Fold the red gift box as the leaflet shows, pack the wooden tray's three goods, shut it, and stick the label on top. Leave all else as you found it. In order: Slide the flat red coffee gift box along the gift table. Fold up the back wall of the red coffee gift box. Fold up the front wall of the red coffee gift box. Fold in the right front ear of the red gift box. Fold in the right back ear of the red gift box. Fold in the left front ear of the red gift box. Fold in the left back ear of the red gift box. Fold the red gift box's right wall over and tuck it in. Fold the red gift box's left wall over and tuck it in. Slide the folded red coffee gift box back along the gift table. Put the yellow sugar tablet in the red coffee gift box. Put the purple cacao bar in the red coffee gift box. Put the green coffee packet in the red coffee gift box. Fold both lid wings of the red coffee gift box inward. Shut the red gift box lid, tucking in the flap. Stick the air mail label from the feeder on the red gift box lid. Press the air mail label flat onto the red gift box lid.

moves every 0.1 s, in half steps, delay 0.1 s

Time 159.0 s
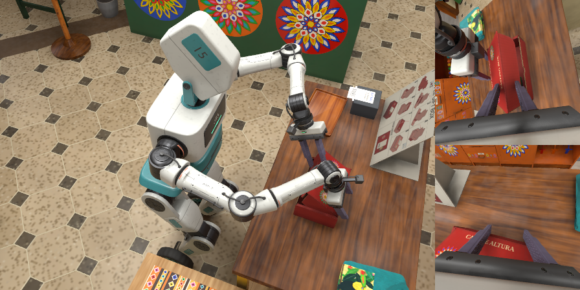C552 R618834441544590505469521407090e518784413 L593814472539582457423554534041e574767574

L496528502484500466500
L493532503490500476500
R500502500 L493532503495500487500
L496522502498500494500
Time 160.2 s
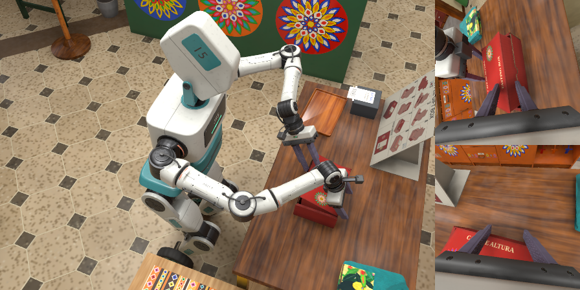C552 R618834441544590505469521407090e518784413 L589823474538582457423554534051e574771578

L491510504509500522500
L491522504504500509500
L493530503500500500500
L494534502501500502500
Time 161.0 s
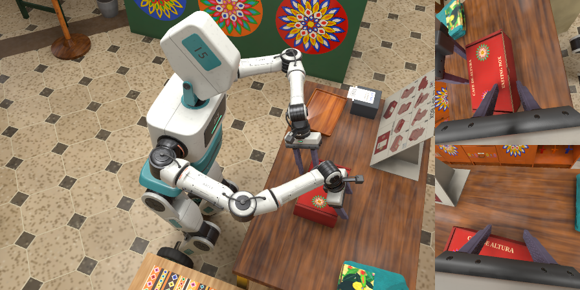C552 R618835441544590505469520407090e518784413 L587831475524590463415538537051e575774575

hold
R505476496500502500500 L500474500e498478496
R506454493 L501444502
R497444493500502500500 L496428517
R485446489 L493426535
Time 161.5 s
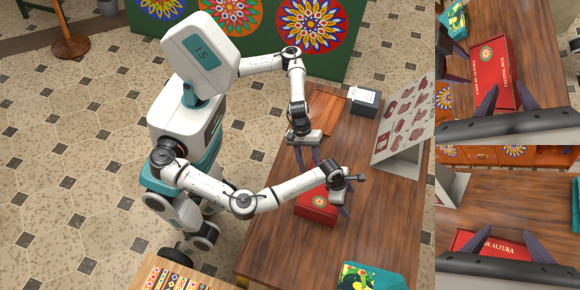C552 R619831440544590505469521407090e519781414 L587827475524590463415538538051e574770575

R463444483 L489420552
R440444479 L485422558
R430442477 L490452539
R433446480
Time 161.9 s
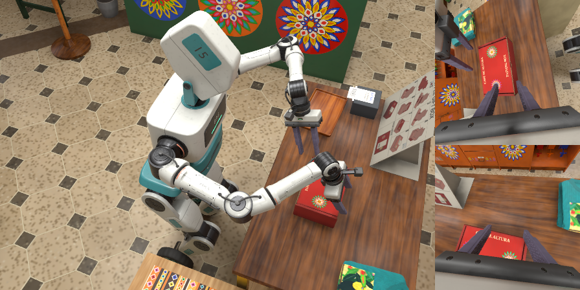C552 R611817437544590505468521408090e514776406 L585808485524590462415538537051e571764584

R460468488
R488492496
hold
L500500500
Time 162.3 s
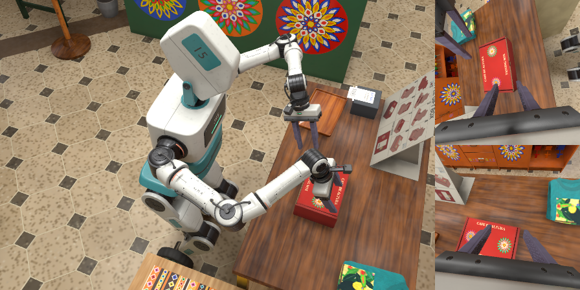C552 R601810434544590505468521408090e508774400 L584806487524590463415538538051e571763585

L502500506498496501500
L520506533489476505500
L537512563477454507496
L544516575470446510500
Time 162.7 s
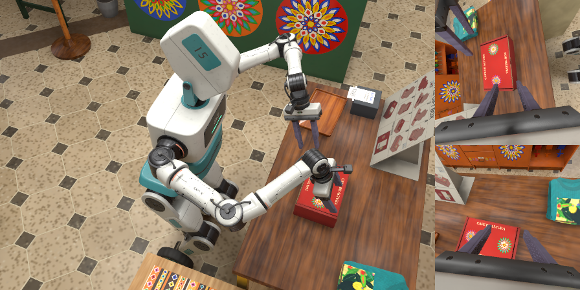C552 R601810434544590505468521408090e508774400 L586807490525589462412538529051e570764589

L545516577467446514493
L544516575467448514500
L544516575465448514497
L545516577464450517500
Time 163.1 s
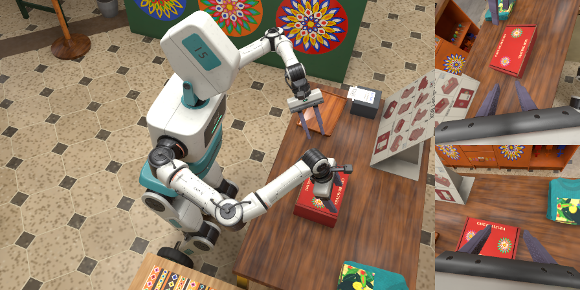C552 R602810434544590505468521408090e508774400 L596810507535581453406530482044e560773611

L545514577464452517496
L544514575462452518500
L542514576460454519497
L543516578458456519500
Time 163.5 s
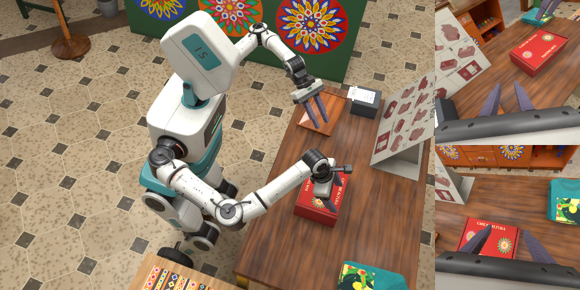C552 R602810434544590505468521408090e508774400 L606813524545571446419507442037e544778627

L545514577458458519497
L544514575457460522500
L542514576455462523500
L542514576453462524500
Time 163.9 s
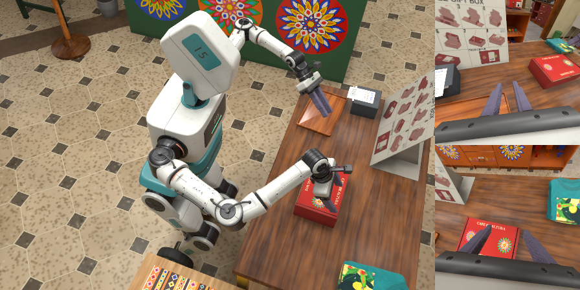C552 R602810434544590505468521408090e508774400 L616817541553560440443473422031e528778636

Re502500499 L542514576453464524500e464504513
L543514578452468524500
L544514579450468525500
L543516578450470525500
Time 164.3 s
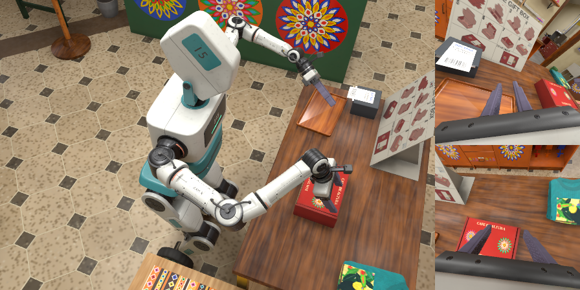C552 R602810434544590505468521408090e508774400 L625820558559548435473436428031e520778639

L542512576448472526500
L542512576447474528500
L542512576447476528500
L542512576446480527500
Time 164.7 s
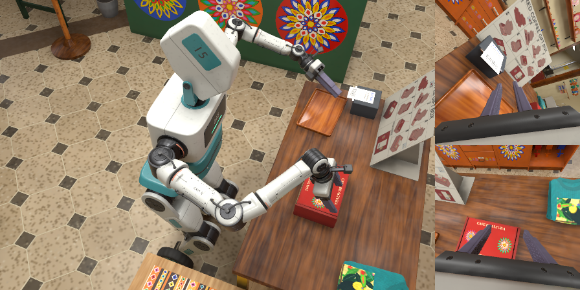C552 R602810434544590505468521408090e508774400 L635823576565534433502410456031e520781639

L540510570450482525500
L526504543467488516500
L508500514
hold
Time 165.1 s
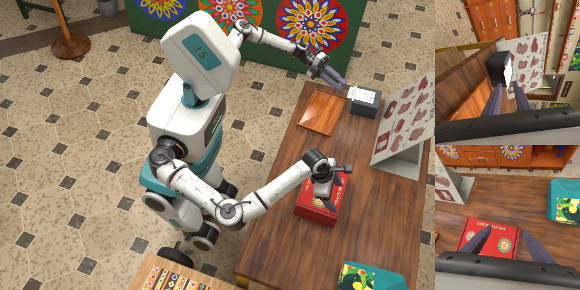C552 R602810434544590505468521408090e508774400 L642825590569522431522403491031e526781637

L500500500
hold
hold
L516506491
L532512483
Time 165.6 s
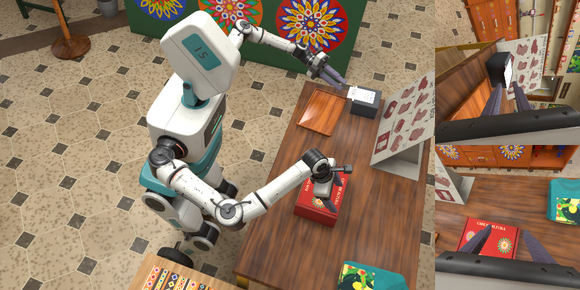C552 R602810434544590505468521408090e508774400 L642825590569522431522403491031e526781637

L530512479
L522508480
L518506482
L517506482500500500469
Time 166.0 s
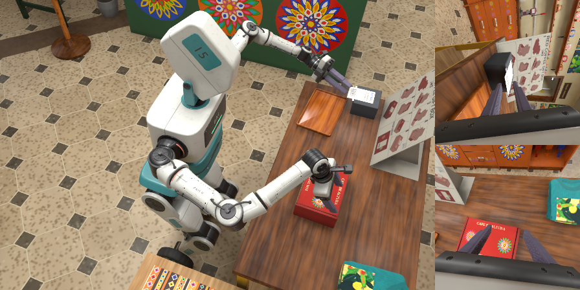C552 R602810434544590505468521408090e508774400 L648827586569522431522403491031e534781633

L511504491
hold
hold
hold
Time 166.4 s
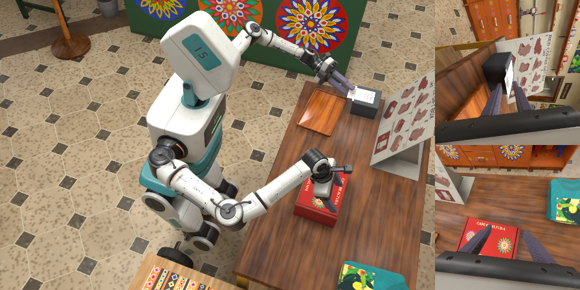C552 R602810434544590505468521408090e508774400 L651828584569522431522403491031e537781632

hold
hold
hold
hold
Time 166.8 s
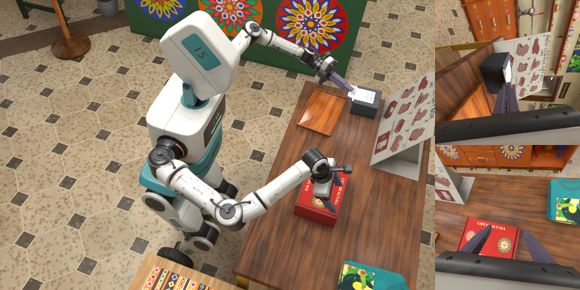C552 R601810434544590505468521408090e508774400 L651827584569521431521403492000e537781632

R500500500
hold
hold
L496498502
L498482501
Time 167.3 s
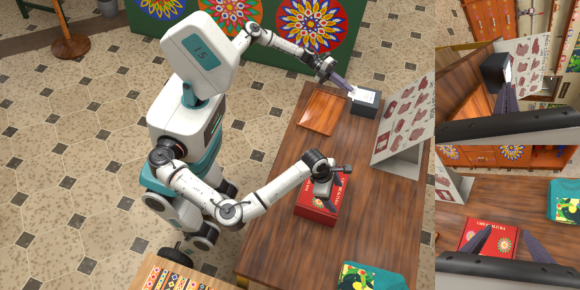C552 R601810434544590505468521408090e508774400 L651827584569521431521403492000e537781632

L507460497
L520446492
L533444486
L539448484
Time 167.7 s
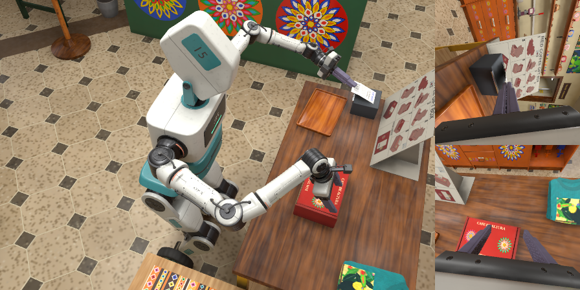C552 R601810434544590505468521408090e508774400 L654818583569522431522403491000e535780633

L539450484
L537452485500498500500
L524470490
hold
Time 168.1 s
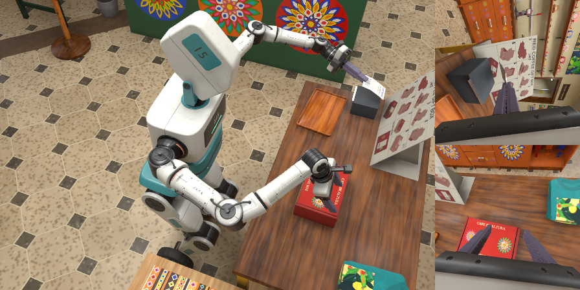C552 R601810434544590505468521408090e508774400 L662807579569522431522403491000e541778629

hold
hold
R494482474491482499481 L478502453497504499500
R486470451482462499460 L459502406497508499500
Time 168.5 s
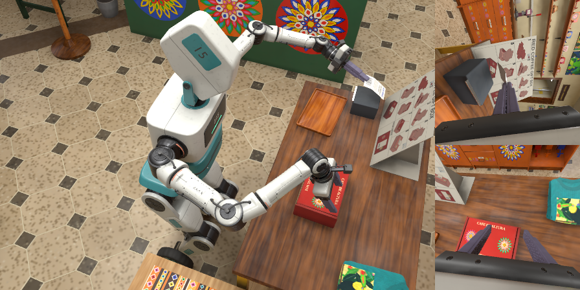C552 R601809434544590505470520407090e508774400 L662807578569522432522403491000e542777629

R482486451480452499460 L451500391497508499500
R481518469481448501460 L449500393497506499500
R486544497481448501500 L448504396498506501500e495496504
R491554519486452502500 L446500397e500494500
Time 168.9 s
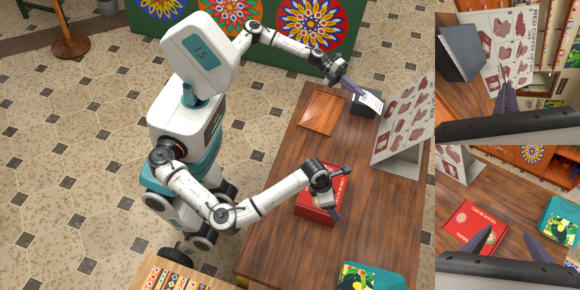C552 R598809425542591507506505400090e504773396 L651808554566520427521403492000e539778631

R497536519492472501500 L445500397498504501500e505498496
R499512507498492501460 L443502398499506503500e511500491
R500500500500498500476 L443500398
R500498500500500500500 L443498398501502502500
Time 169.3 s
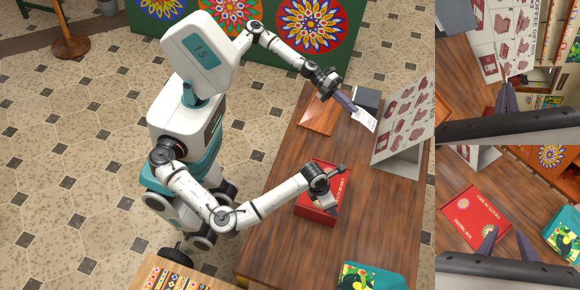C552 R597815428540591510524500403048e503776395 L639808531563521425522403492000e540777630

L441502399
R500500500 L440500401501502502500
L440500402502502504500
L440498401502502504500
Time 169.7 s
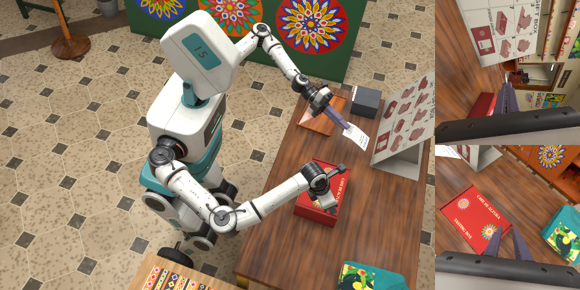C552 R597815428540591510524500403029e503776395 L625807509562522425523403491000e547778625

L438498402503500503500
L439498404504498505500
L439498404504498505500
L439496404504498505500
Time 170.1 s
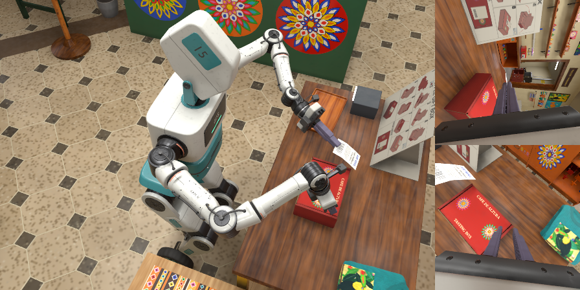C552 R597815428540591510524500403029e503776395 L612807487562526426527404489000e559777613

L437498405505496507500
L436496407505496507500
L436496407505496507500e538484378
L441498414506494508500e528478378
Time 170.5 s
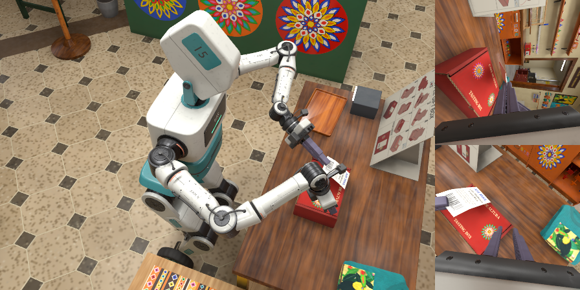C552 R597815428540591510524500403029e503776395 L597806466562532429532406486000e571776590

L465520447509496518500
L491540482513498527500
L498544501512500530500
R502502506 L493540505511502526500
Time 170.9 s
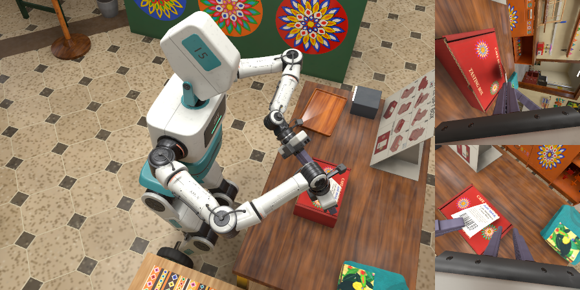C552 R597815428540591510524500403029e503776395 L591812456558547434546414480000e575772572

R511510532 L490538506511502526500
R523520560 L490534506512500523500
R528524573 L493520505506500515500
R526524569 L496506502
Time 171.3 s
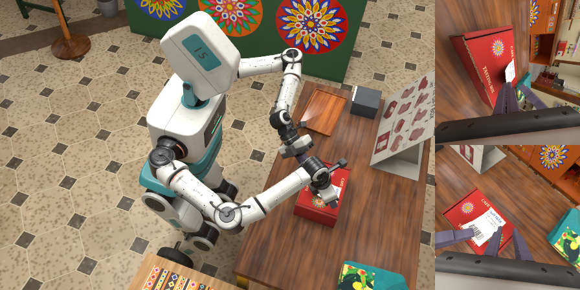C552 R600818437539591510524500403029e507777399 L589820457548561438561425473000e575771572

R522528558 L498500501500500500500
R518532544
R513528527
R506522515
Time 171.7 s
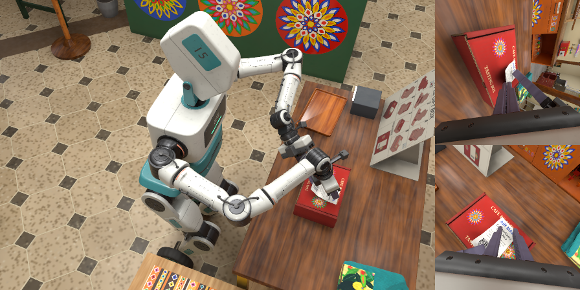C552 R605824448539591510524500403029e514779406 L588820457548562438561426473000e575771572

R502522504
R500520500
hold
hold
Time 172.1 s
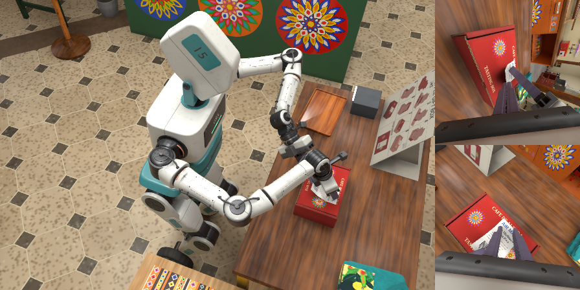C552 R605827450540591510524500403029e514781407 L588820457548562438561426473000e575771572

R497512499
hold
hold
L500500500500500500512
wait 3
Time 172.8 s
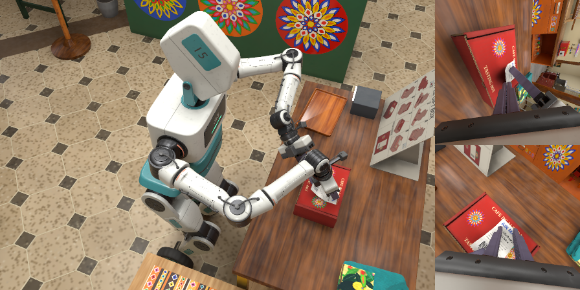C552 R605827450540591510524500403029e514781407 L588820457548562438561425473000e575771572

hold
hold
hold
hold
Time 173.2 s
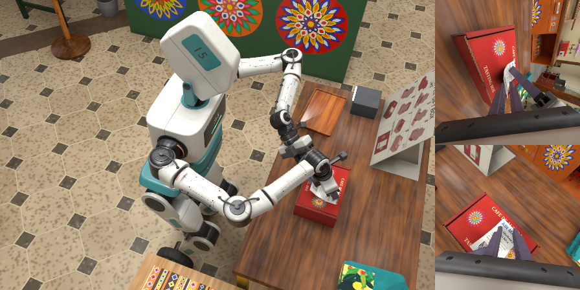C552 R605827450540591510524500403029e514781407 L588820457548562438561425473012e575771572

hold
hold
L498496505
L489486515
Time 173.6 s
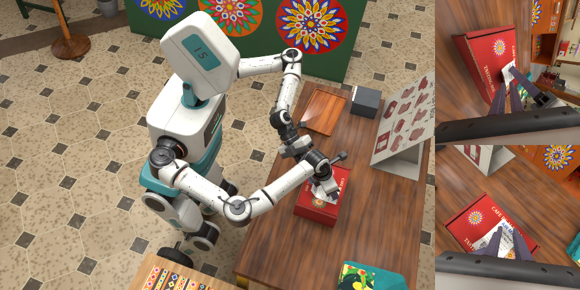C552 R605827450541591510524500403029e514781407 L588820457548562438561425473012e575771572

L483478522
L482476525
L486470534
L493458551
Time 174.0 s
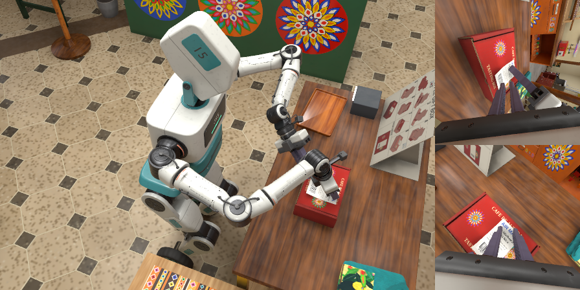C552 R605827450541591510524500403029e514781407 L585815462548562437561425473012e574769576

R497504499 L497448560e480468567
R496490500 L498446564
R483484507 L499448565500500500507
R466486516 L502450568
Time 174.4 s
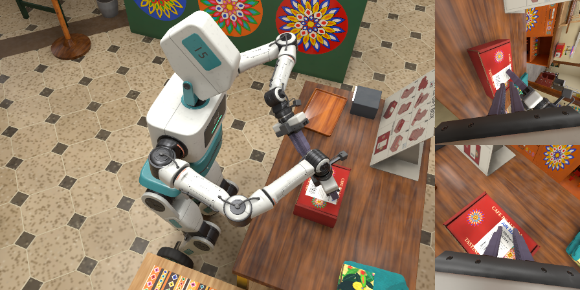C552 R605827450540591510524500403029e514781407 L584805474548561437561425473012e570763589

R463502515 L510454572503500501523
R479518507 L517460573
R493522503 L520464574500500500538
R498514501 L520464574
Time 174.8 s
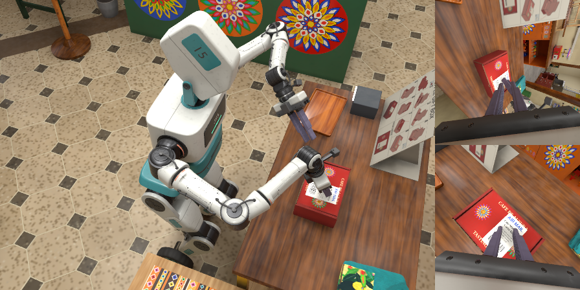C552 R599827452540591510524500403029e512781404 L585794490548562438561426473031e561762606

R500510500 L515470557
L509488527
R498502501
R496490502
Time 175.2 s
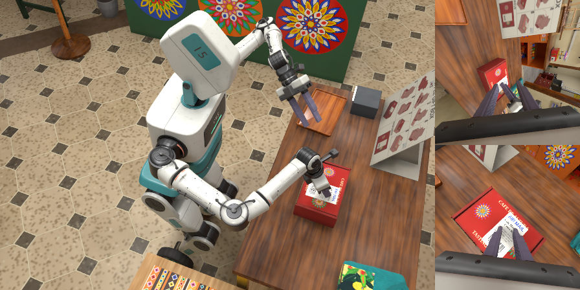C552 R599828452540591509524499403029e511782404 L588788502548562437561425473050e553765617

R486482508
R466486516
R463502515
R480518508
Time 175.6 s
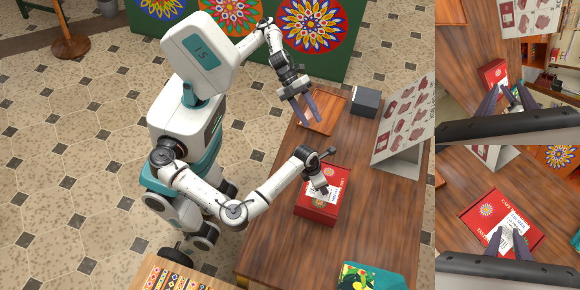C552 R595825454540591510524500403029e510781402 L589788502548562438561425473050e553765617

R494522502
R499516503
R501510502
hold
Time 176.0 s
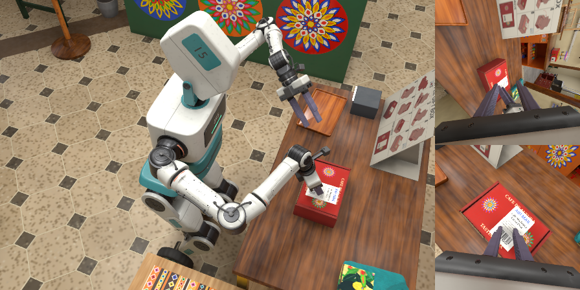C552 R592828455540591509524500403029e509782401 L588788502548562438561425473050e553765617

R499504503
R499490503
R486482508
R467486516
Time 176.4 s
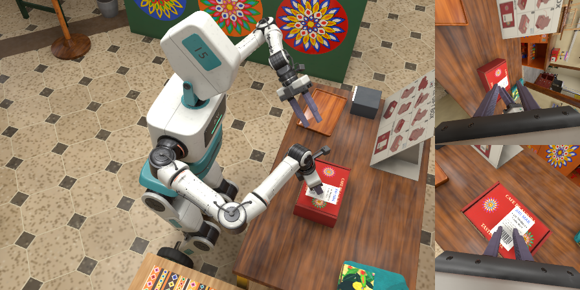C552 R592827456540591509524500403029e510782401 L589789502548562438561426473050e554765617

R463504515
R480518508
R493522503
R498516501
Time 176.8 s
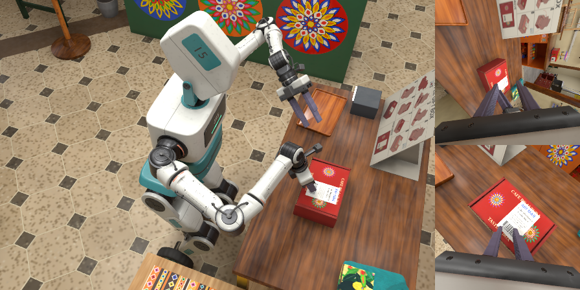C552 R586828458540591510524500403029e508782399 L589788502548562438561425473050e553765617

hold
hold
hold
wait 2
R498488501
